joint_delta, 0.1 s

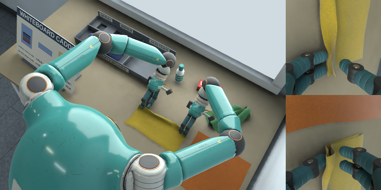R joints 89 51 -75 77 110 -104 -133, 424 -197 27, -64 -1 -76, -76 0 64, 16, tips 0 -17 145, 12 17 147, -12 16 147. L joints 107 26 -98 61 -49 91 -130, 423 18 27, -65 0 -76, -76 0 65, 16, tips 0 17 145, 12 -16 146, -12 -16 147. Torso joints 408. Base. Camera -176 -375 1264, 44 30 -85, 60 -80 3

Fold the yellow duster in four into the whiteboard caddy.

R503493500484498495492500t500500500i500500500m500500500 L499494501482500508491499t500500500i500500500m500500500
